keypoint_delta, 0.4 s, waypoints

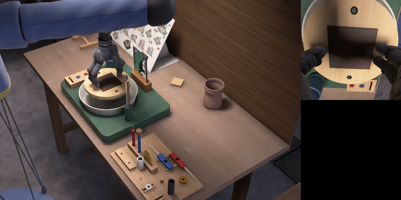R -196 1176 1520, -2 100 -1, -83 -2 -56, 99, tips 0 -62 177, 15 60 178, -15 60 178. Base. Camera 2106, 0 65 76, 100 0 0

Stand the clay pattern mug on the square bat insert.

R540487488501499508497499490t500497500i500504500m500504500 B500500500
